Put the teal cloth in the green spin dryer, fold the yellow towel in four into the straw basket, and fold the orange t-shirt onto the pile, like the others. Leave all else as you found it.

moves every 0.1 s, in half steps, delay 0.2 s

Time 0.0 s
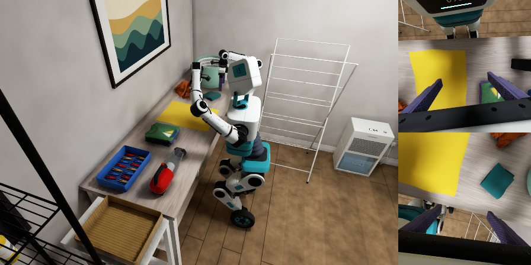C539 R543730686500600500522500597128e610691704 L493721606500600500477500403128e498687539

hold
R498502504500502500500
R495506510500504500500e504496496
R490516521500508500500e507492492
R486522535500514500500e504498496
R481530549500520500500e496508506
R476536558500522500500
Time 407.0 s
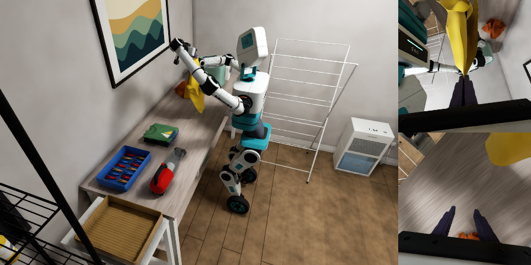C539 R498748693501600500406501467052e558693737 L492647633540553575412500547002e511651539

hold
hold
hold
hold
hold
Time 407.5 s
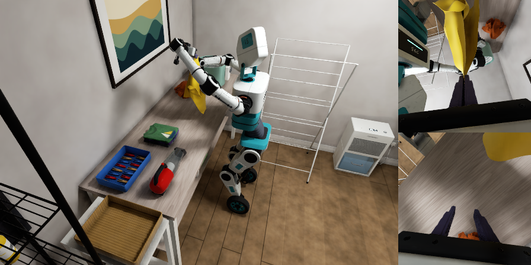C539 R498748693501600500406501467052e558693737 L492647633540553575412500547002e511651539

hold
hold
hold
hold
hold
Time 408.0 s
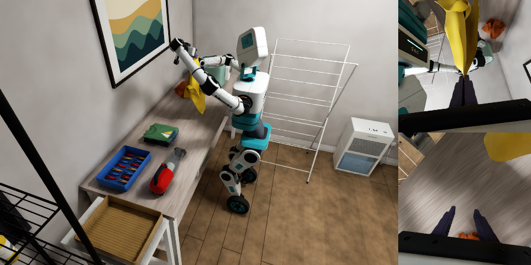C539 R498748693501600500406501467052e558693737 L492647633540553575412500547002e511651539

hold
hold
hold
hold
hold
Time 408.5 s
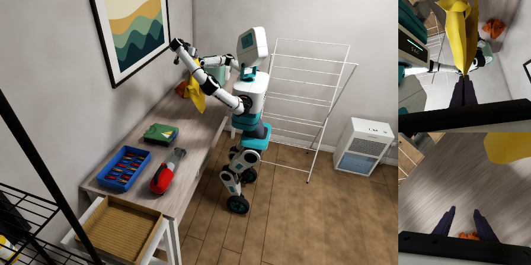C539 R498748693501600500406501467052e558693737 L492647633540553575412500547002e511651539

hold
hold
hold
hold
hold
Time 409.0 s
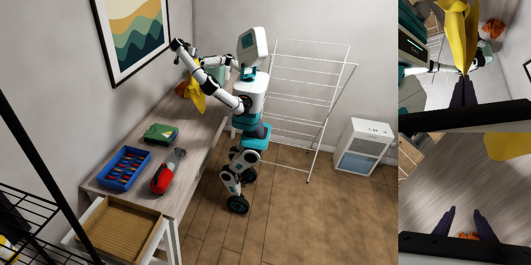C539 R498748693501600500406501467052e558693737 L492647633540553575412500547002e511651539

hold
hold
R500500500496502500500 L500500498502502502500
R502498498494504500500 L500500498503506508500
R502496496490506499500 L498502496505510514500
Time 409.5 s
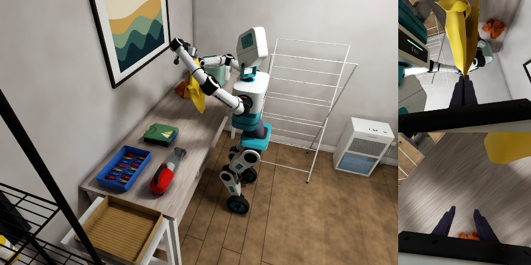C539 R498748693501600499405500468052e558693737 L492647633540553575412499548002e511651539

R504494494486506499503 L498502496507512519500
R504494494484508497500 L498502494508514523500
R506494494482508497500 L498504494508516525500
R504494494482508497497 L499504492508516525500
R504494494482508497494 L498504494508516525500
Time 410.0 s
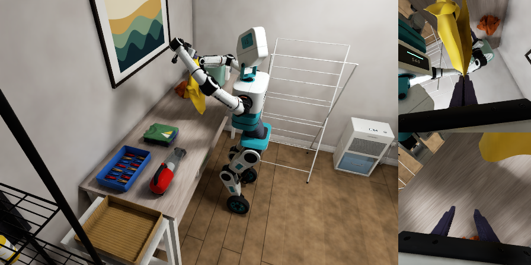C539 R500746692502599484403498475055e561695739 L492648631539556573422478558002e510652539

R504494494484510497500 L498502494508516525500
R504494494484510499500 L498502494510516525500
R504492494482508499504 L498502494510516525500
R504492494482508497500e517506511 L499504492508516525500
R504492494482508497500e513506509 L499504492508516525500
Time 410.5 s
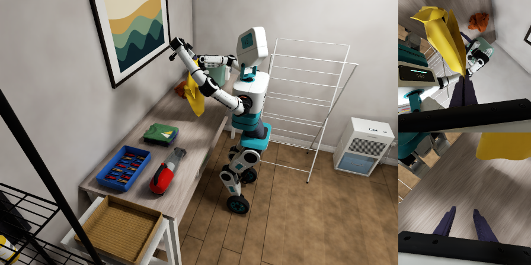C539 R501744690502595470402497483049e565698742 L491648630537558573437458565002e510653538

R504494494482510497500e513510509 L498504494508516523500
R504494494482510497500 L498504494508516523500
R504492494484508497503 L498502494508516525500
R504492494484508497500 L498502494510516525500
R504490494482508499500 L498502494510516525500
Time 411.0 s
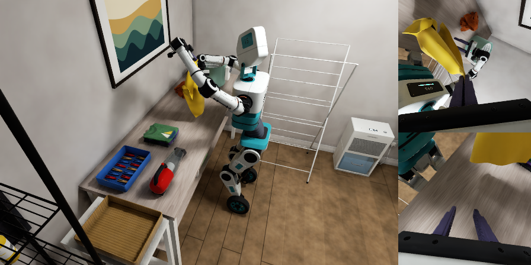C539 R502742689502589455400498492049e569701745 L491649628535560572459441569002e509654536

R504492496482510499500 L498502494508516525500
R504492494482510497494 L498502494508516525500
R504490494482508497500 L498504494508516525500
R502490494484508499500 L499504492508516525500
R502488494484508501500 L499502492508516525500
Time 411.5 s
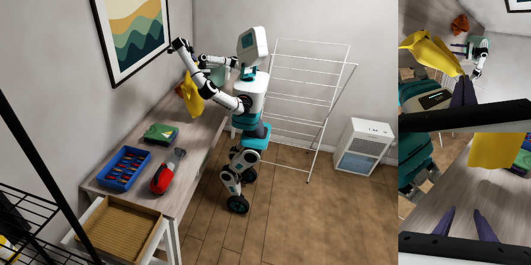C539 R503740687499581441400499500052e574704747 L491650626531562572485428568002e509656534

R502488494482508501500 L501502492506518524500
R503488492482508503500 L501502490506518523500e504500496
R500486494482508503500e527506510 L501502490506518523500
R500484494482508503500 L501502490506516524500
R500484494482508503503 L501502490506516524500
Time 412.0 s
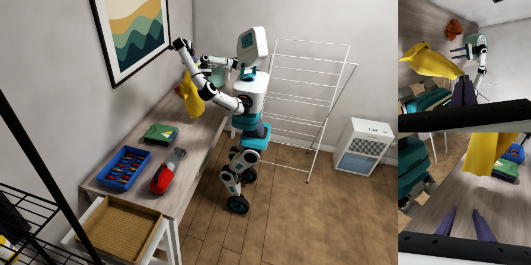C539 R503737685493570429400498508046e580707749 L490651624529563572513423563002e509657533

R503486492482508503500 L501502490506518524500
R502484494484508505497 L501502492506518524500
R502484494484508505500 L501504492506518524500
R502484494482508503500 L501502490506518524500
R500486494482508503500 L499502490506516524500
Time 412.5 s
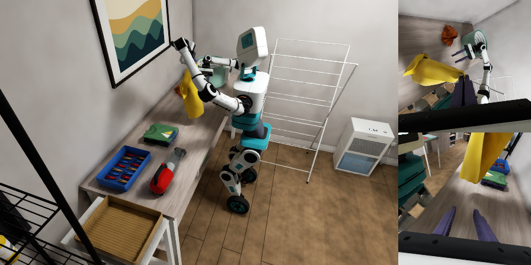C539 R504732684484557420401496517049e587709751 L491651621526566571540426554002e509658531

R500486494482508503500 L499502492506516524500
R502484496482508503500 L501502492506518524500
R502484496482508503500 L501502490506518524500
R500484496482508503500 L501502490506516524500
R500484494482508505503 L501502490506516524500
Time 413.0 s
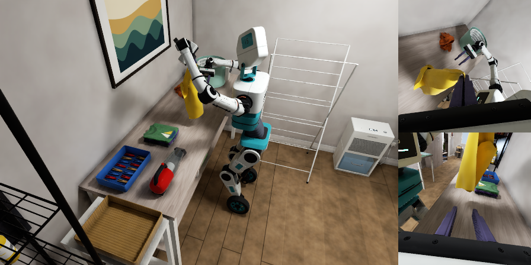C539 R504728682477542413403498525043e593712752 L491652619522567571565435541002e509660529

R502484496484508505500 L501502492506518524500
R502484496484506503500 L499502492506518524500
R500484496482506503500 L499502492504516522500
R500486496484508503494 L501500492505516520500
R502490498488506501500 L500500494505512516500
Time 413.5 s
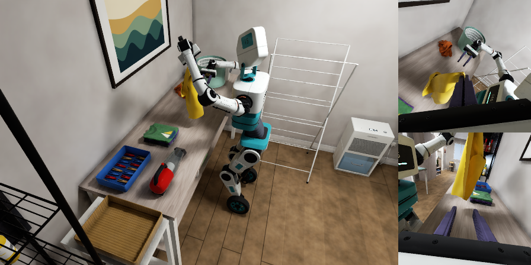C539 R504724681469527409405499532046e599715753 L490653616518567572583450526002e509662526

R502494500492504501500 L500500496503508510500e507500492
R500498498
L500500500500500502500
hold
hold
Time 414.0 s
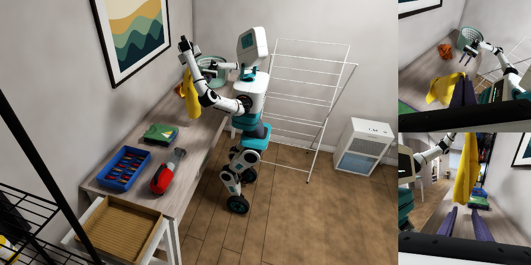C539 R505722681466521408406500535040e602715753 L490653615517567572588457519002e510662525

hold
hold
hold
hold
hold
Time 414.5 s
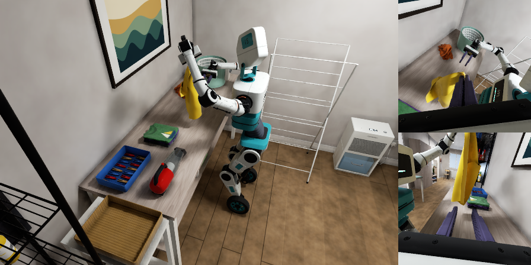C539 R505722681466521408406500535040e602715753 L490653615517567572588457519002e510662525

hold
hold
hold
hold
hold
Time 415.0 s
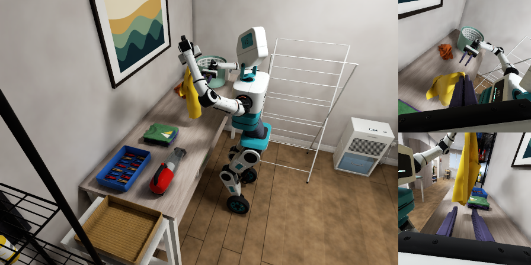C539 R505722681466521408406500535040e602715753 L490653615517567572588457519002e510662525

hold
hold
hold
hold
hold
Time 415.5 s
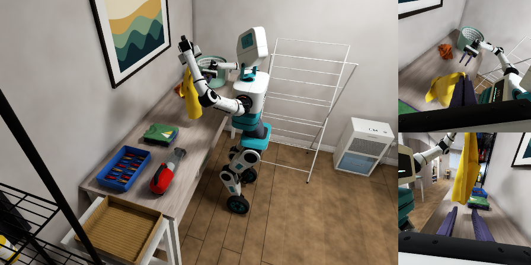C539 R505722681466521408406500535040e602715753 L490653615517567572588457519002e510662525

hold
hold
hold
hold
hold
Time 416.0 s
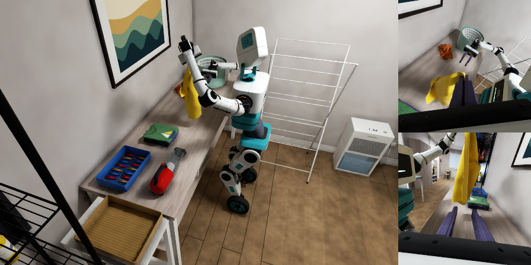C539 R505722681466521408406500535040e602715753 L490653615517567572588457519002e510662525

hold
hold
hold
hold
hold
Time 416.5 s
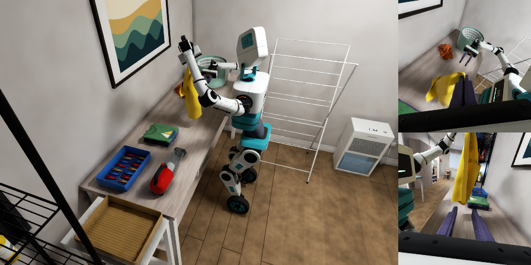C539 R505722681466521408406500535040e602715753 L490653615517567572588457519002e510662525

hold
hold
hold
hold
hold
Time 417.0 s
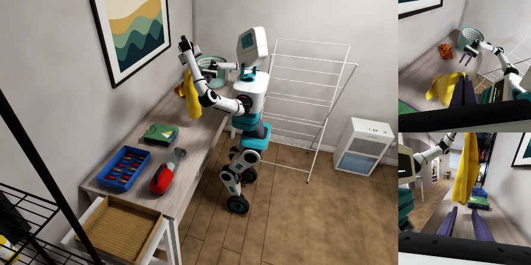C539 R505722681466521408406500535040e602715753 L490653615517567572588457519002e510662525

hold
hold
hold
hold
hold
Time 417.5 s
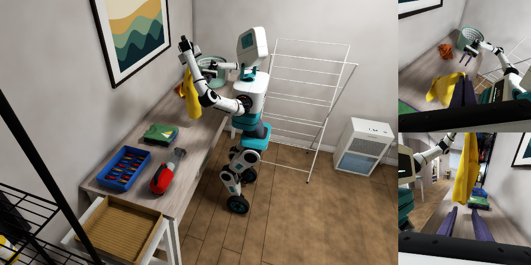C539 R505722681466521408406500535040e602715753 L490653615517567572588457519002e510662525

hold
hold
hold
hold
hold
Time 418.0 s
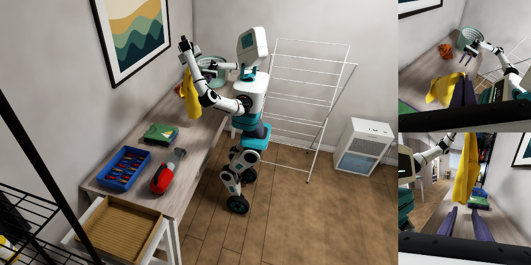C539 R505722681466521408406500535040e602715753 L490653615517567572588457519002e510662525

hold
hold
hold
hold
hold
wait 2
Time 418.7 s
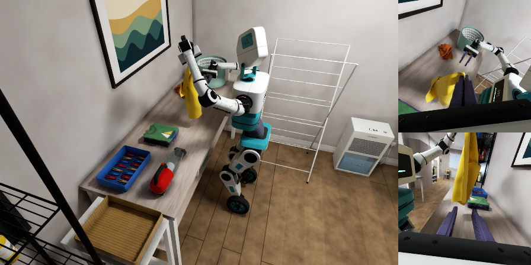C539 R505722681466521408406500535040e602715753 L490653615517567572588457519002e510662525

hold
hold
hold
hold
hold
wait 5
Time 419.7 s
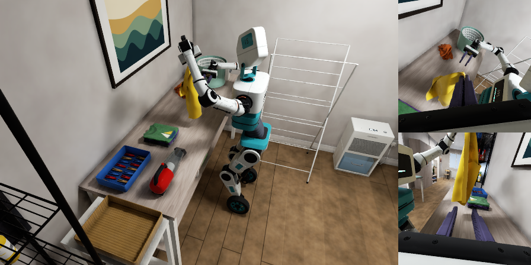C539 R505722681466521408406500535040e602715753 L490653615517567572588457519002e510662525

hold
hold
hold
hold
hold
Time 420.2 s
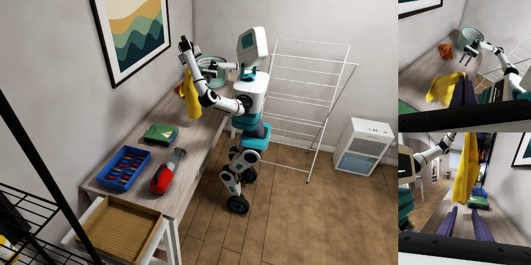C539 R505722681466521408406500535040e602715753 L490653615517567572588457519002e510662525

hold
R499502488500504500504
R496504474500508500503e510490503
R491508457502514498500
R488512447502520498500
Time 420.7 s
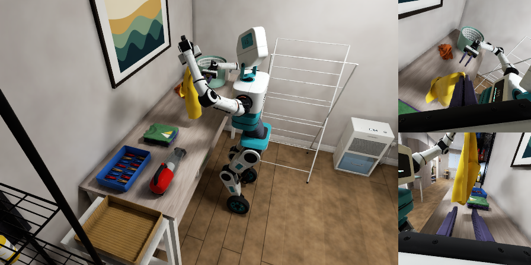C539 R504723678463521409407500538044e603715753 L490653615517567572588457519002e510662525

R488514441502522498500
R490514443502522500504
R488512443502520500500
R488514443502520498506
R491510451500518500500
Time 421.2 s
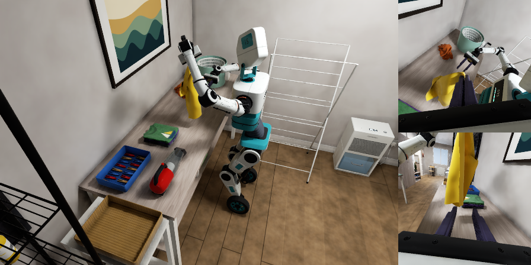C539 R500727661445523419417500556043e603714753 L491653615517567572588457519002e510662525

R495506464500514500500
R494506470502512498500
R498506470502508498500
R500506474500506500500e480496497 Le498500500
R497506484500506500504e490538497
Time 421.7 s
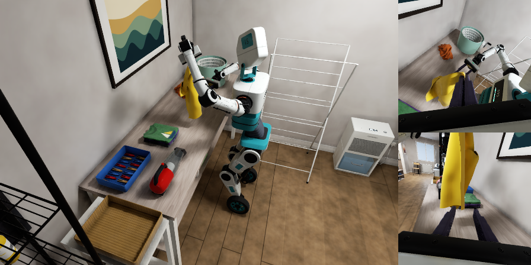C539 R499728652437524426424500565049e596705753 L490653615517567572588457519002e510662525

R495504490500508498500e488536495
Re494522498 L500500500
R498500498500502500497
R498500502
hold
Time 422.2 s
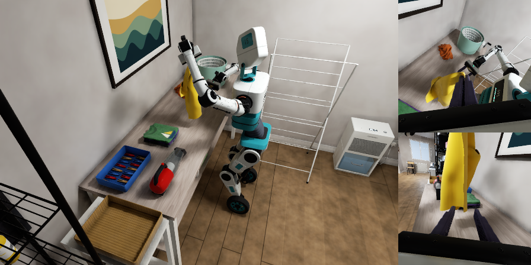C539 R498729649434524429427500568053e594712752 L490653615517567572588457519002e509662525

hold
hold
R500500500
hold
hold
